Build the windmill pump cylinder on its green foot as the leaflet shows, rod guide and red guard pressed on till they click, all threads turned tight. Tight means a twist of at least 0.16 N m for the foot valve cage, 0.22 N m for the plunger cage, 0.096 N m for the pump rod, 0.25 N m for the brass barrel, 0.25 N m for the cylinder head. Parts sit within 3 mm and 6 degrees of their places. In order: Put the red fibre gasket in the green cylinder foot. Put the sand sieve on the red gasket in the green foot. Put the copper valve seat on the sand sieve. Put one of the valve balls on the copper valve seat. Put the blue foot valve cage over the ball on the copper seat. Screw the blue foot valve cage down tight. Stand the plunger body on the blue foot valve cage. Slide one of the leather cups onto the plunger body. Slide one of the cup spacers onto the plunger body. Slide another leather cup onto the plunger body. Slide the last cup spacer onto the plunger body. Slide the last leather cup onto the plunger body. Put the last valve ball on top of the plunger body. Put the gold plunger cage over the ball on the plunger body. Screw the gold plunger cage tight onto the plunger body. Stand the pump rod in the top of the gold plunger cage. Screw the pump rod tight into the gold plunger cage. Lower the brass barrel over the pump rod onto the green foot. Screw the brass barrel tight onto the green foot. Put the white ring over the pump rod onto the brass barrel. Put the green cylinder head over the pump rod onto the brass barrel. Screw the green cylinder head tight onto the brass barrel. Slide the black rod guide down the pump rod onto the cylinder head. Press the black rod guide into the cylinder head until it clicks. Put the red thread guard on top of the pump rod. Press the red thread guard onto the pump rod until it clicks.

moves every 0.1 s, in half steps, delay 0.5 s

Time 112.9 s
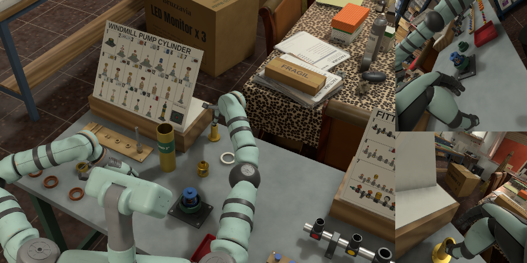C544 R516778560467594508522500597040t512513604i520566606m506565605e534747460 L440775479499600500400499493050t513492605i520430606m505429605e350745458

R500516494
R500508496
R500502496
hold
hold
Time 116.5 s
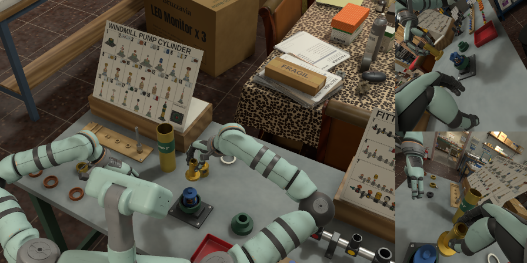C544 R496756481471594484449499586019t513522604i520553606m505554605e576737425 L441775479499600500400499493050t513492605i520430606m505429605e350745458

hold
hold
hold
R500496498
R500496498502500498500
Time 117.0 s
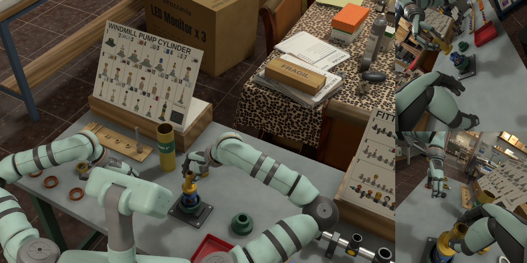C544 R493760474472594480442500582019t513522604i520553606m505554605e578737422 L441775479499600500400499493050t513492605i520430606m505429605e350745458

R498494500507500493500
R496496500509500489500
R496504500507500493500
R498512498
R500514498
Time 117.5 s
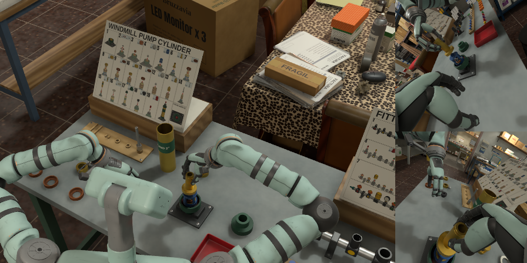C544 R493761474472594480442500582019t513522604i520553606m505554605e578738422 L441775479499600500400499493050t513492605i520430606m505429605e350745458

R500512498
R498510498
R498504496
R500498498
R500496498
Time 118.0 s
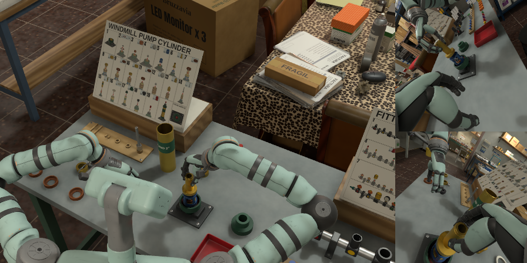C544 R493763474478596485442499582019t513522604i520553606m505554605e578737423 L441775479499600500400499493050t513492605i520430606m505429605e350745458

hold
hold
hold
hold
R500498500e500498504
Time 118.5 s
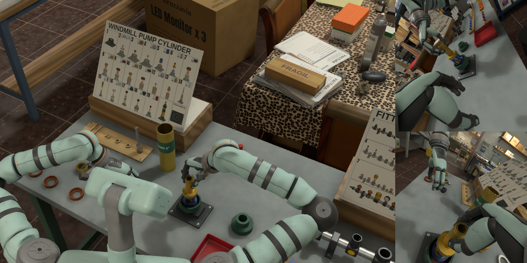C544 R493766474478596485442499582019t513522604i520553606m505554605e578739423 L441775479499600500400499493050t513492605i520430606m505429605e350745458

R500498502e498498504
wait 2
Rt501513496i498492497m500496498 L469496506t500501500i500499500m500499500
Rt500506499i499497499m500498499 L437494515t500506500i500494500m500494500
R498486498t500499500i500501500m500501500 L408494523
R498472498m500501500 L387498529
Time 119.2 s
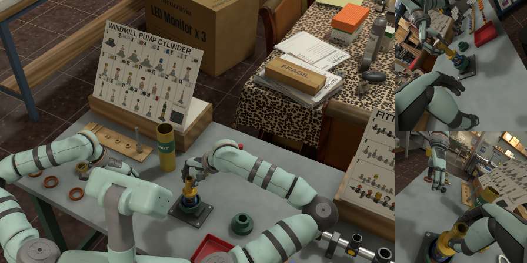C544 R493766474478596485442499582019t513522604i520553606m505554605e578738423 L441775479499600500400499493050t513492605i520430606m505429605e350745458

R498454498t500499500i500501500m500502500 L379504531
R502446496t500499500i500502500m500503500 L381512529
R511452493502504498500t500497500i500504500m500504500 L394526526
R527458488504508494500t500496500i500507500m500506500 L412540523
R558454475507514491500t500497500 L447544514
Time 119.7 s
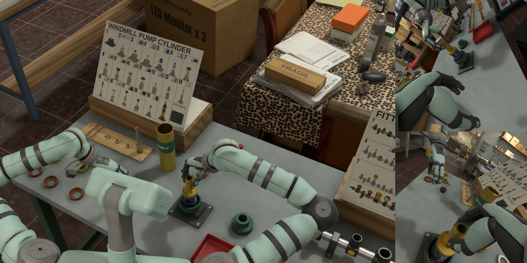C544 R493765475478596485442499582020t513521604i520554606m505554605e578738423 L428774483500600500400500493058t513496605i520425606m505425605e342745450

R587448463509522487500 L478538504
R602452456507524485500 L494520498
R606458454505524482500
R606466454505524482500
R602476458505522482500
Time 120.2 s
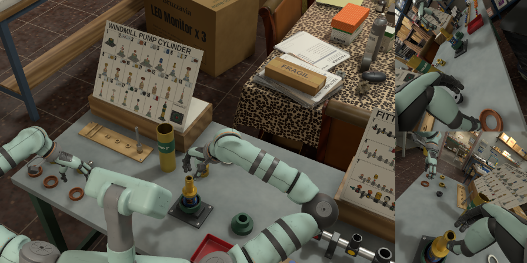C544 R496753473479597487445499583028t513518604i520559606m505559605e578733421 L398780491500600500400500493062t513498605i520424606m505424605e331745434

R581490466503516486500
R558502477499512490500
R533506487499508492500 L500498500
R513506493500504494500
R502504496
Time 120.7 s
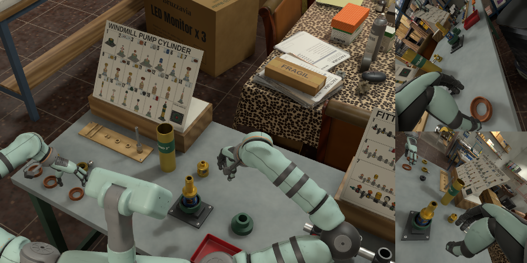C544 R523742463491600498464498593033t513517604i520562606m505562605e584729394 L395786492500600500400500493062t513498605i520424606m505424605e330746433

hold
hold
hold
hold
L500522498
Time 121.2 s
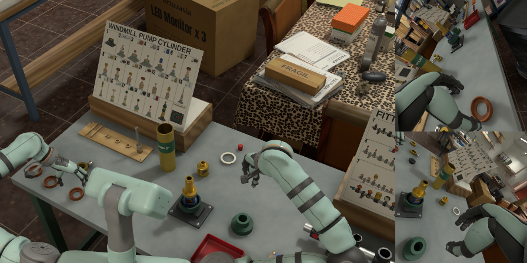C544 R537742457500600500474500597033t513517604i520562606m505562605e584729381 L395786492499600500400499493062t513498605i520424606m505424605e330746434

L500544496
L498546496
L498538496
L500526496e500506502
L500516498
L500508498
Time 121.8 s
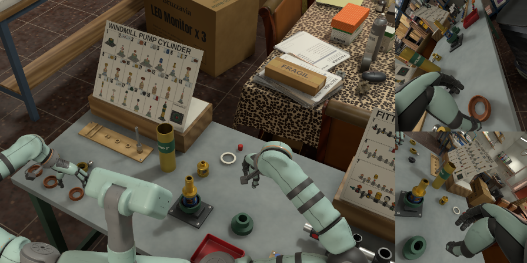C544 R537742457500600500474500597033t513517604i520562606m505562605e584729381 L395790492499600500400499493062t513498605i520424606m505423605e330747434

hold
hold
hold
hold
Lt500498500i500502500m500503500
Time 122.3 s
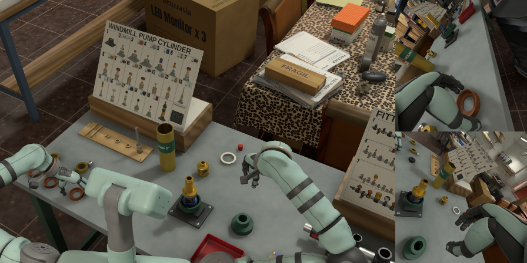C544 R537742457500600500474500597033t513517604i520562606m505562605e584729381 L395799491499600500400499493062t513498605i520424606m505423605e329749433

Lt500492500i500507500m500508500
Lt500488500i500511500m500512500
Lt500497500i500503500m500504500
Lt500496500i500501500m500502500
Lt500492499i500502499m500503499
L500494498t500489499i500504500m500505499
L500486498t500491499
L500474498t500489499i500506500m500508499
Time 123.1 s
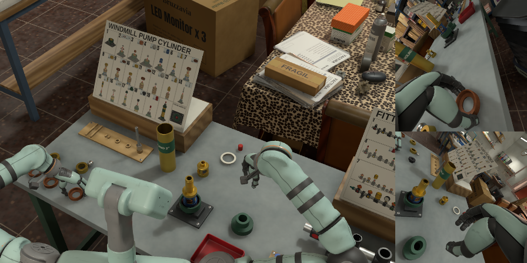C544 R537742457500600500474500597033t513517604i520562606m505562605e584729381 L395799491499600500400499493046t513490605i520432606m505432605e329749433

L508462497
L523452494
L551440490
L579430484
L598432482
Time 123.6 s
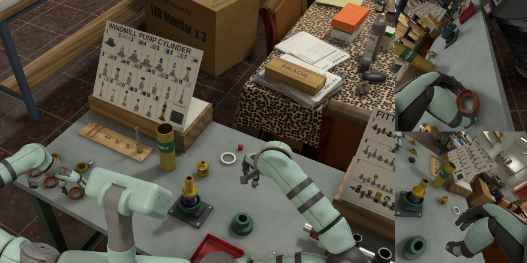C544 R537742457500600500474500597033t513517604i520562606m505562605e584729381 L395797491499600500400499493044t513488604i520432606m505432605e329749433

L608436478
L612440479e555488569
L612444479
L612446477
L614446477
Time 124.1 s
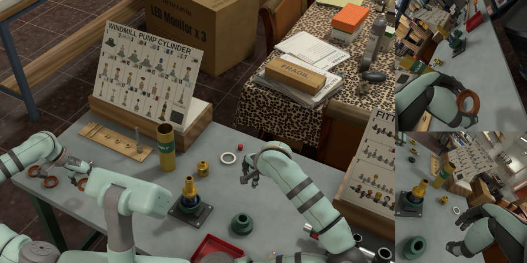C544 R537742457500600500474500597033t513517604i520562606m505562605e584729381 L409782489499600500400499493044t513489605i520433606m505433605e333747439

L616450477
L616454477
L616456477
L618458479
L618462479t502489499m500506499
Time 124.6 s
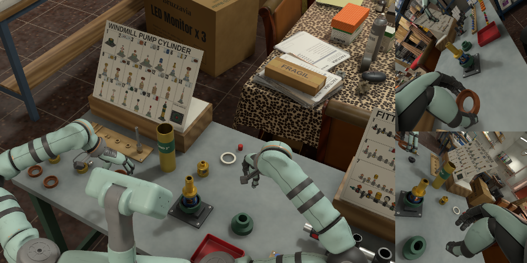C544 R537742457500600500474500597033t513517604i520562606m505562605e584730381 L437768484498600500400498493044t513489605i520433606m505433605e350743457

L614466479
L594478481
L567492485
L535500493
L510504499
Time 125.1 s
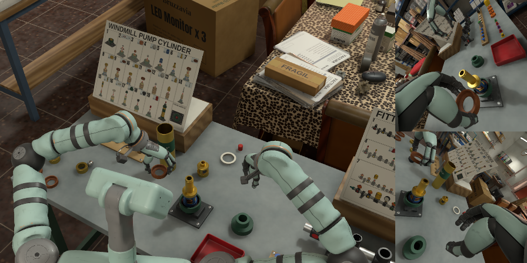C544 R537742457500600500474500597033t513517604i520562606m505562605e584730381 L473755478498600500400498493044t513489605i520433606m505433605e378733470

L500512500
L498518498
L498512498500500498500t499489499
hold
hold
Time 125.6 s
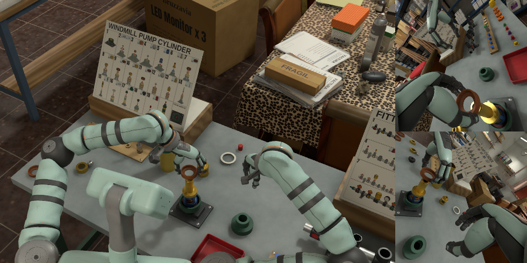C544 R538742457500600500474500597033t513517604i520562606m505562605e584730381 L493752474499600500400499493044t514489605i520433606m505433605e400728471

hold
hold
hold
L494496500
hold
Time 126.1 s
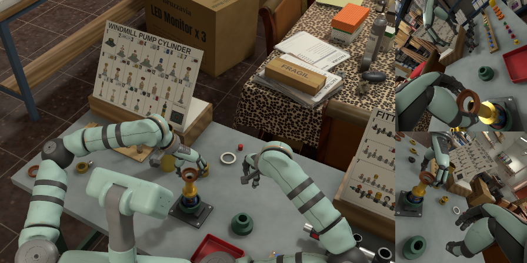C544 R537742457500600500474500597033t513517604i520562606m505562605e584730381 L493755474500600500400500493044t513489605i520433606m505433605e400730471

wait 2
L498500496
L498504496
L498506498
L496508498
L496510498
L498512498
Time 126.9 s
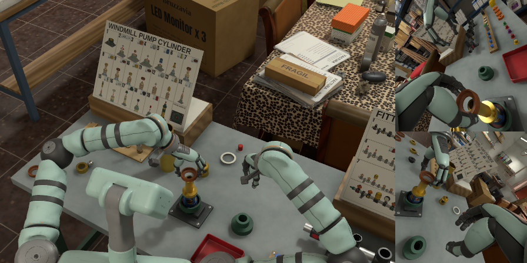C544 R537742457500600500474500597033t513517604i520562606m505562605e584730381 L493755474500600500400500493044t513489605i520433606m505433605e399730471

L498518498
L498528498
L498536498t501488498i498505499
L498540498
L496534498e498518504
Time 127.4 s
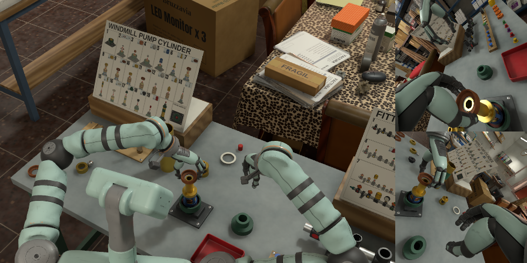C544 R537742457500600500474500597033t513517604i520562606m505562605e584730381 L493758474500600500400500493044t513489605i520433606m505433605e399732472

L498522498
L498514498
L498510498
hold
hold
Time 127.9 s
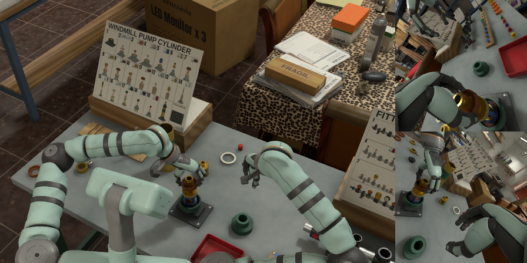C544 R537742457500600500474500597033t513517604i520562606m505562605e584730381 L493767474500600500400500493044t513489604i519433605m505433605e398737473

hold
hold
L496498498
Lt500494500i500503500m500503500
L498496498t499500500i500501500m500501500
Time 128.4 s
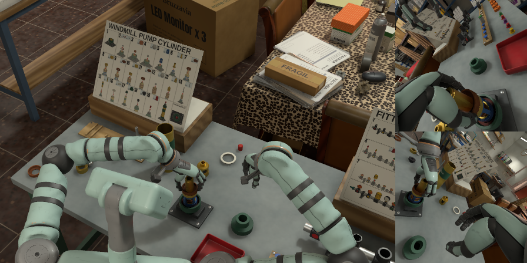C544 R537742457500600500474500597033t513517604i520562606m505562605e584729381 L493772474500600500400500493044t514489604i519432605m505433605e397739474

Lt500501500i500499500m500499500
Lt500501500i500498500m500498500
Lt500501500i500497500m500497500
Lt500502500i500497500m500497500
Lt500505500i500495500m500495500
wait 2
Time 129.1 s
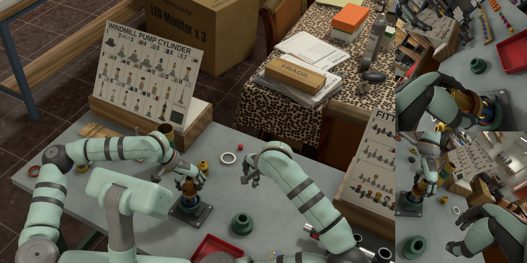C544 R537742457500600500474500597033t513517604i520562606m505562605e584729381 L493772474500600500400500493046t513491604i519432605m505432606e397739474

hold
L498490498i501500500
L498478498
L498460498
R498496498 L498442498
